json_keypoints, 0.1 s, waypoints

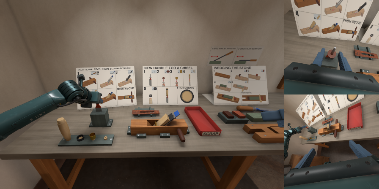R 260 -392 274, 70 37 -61, 11 -90 -43, 110. L 672 104 158, 75 -19 -63, -24 -97 1, 42. Base. Camera 119 -20 452, 87 -19 -45, -22 -98 0
{"right": {"points": [175.9, -436.7, 346.8, 253.1, -333.6, 301.4, 266.7, -450.4, 245.8]}, "left": {"points": [582.4, 127.4, 234.0, 664.7, 74.2, 158.0, 679.8, 134.7, 157.6]}, "base": [0.0, 0.0, 0.000]}

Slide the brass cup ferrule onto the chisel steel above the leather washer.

{"left": {"points": [578.0, 128.4, 233.3, 660.8, 75.1, 158.0, 675.9, 135.6, 157.6]}, "base": [-0.4, 0.0, 0.001]}
